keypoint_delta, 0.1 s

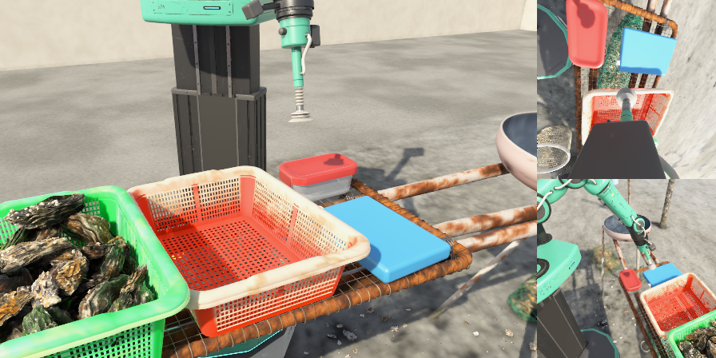R 57 239 758, 7 96 -26, 66 -24 -71, 40. Camera 449, 0 42 91, 100 0 0

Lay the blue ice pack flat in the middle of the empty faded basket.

R537535478506500505506500504
